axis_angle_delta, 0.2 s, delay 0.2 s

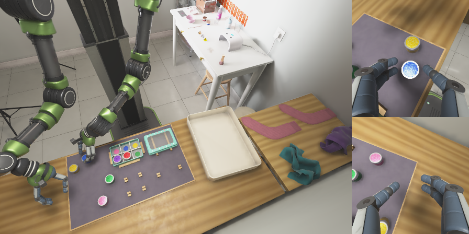R 564 -439 939, 58 1 -82, 31 -93 20, 45, tips 0 -31 145, 12 30 146, -12 31 146. L 394 -326 862, 33 -53 -78, -92 -37 -14, 52, tips 0 35 146, 12 -34 146, -12 -33 146. Base. Camera 894 -72 1751, -48 27 -84, 45 89 3

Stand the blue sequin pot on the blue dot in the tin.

right position: 0.0 0.0 0.0; thumb: 0.0 0.0 0.0; index: 0.0 0.0 0.0; middle: 0.0 0.1 0.0
left position: 0.0 0.1 -1.5; rotation: -0.67 -0.56 0.48 0.1; gripper: 5.2; thumb: 0.0 0.0 0.0; index: 0.0 0.0 0.0; middle: 0.0 0.0 0.0
base: 0.0 0.0 0.0
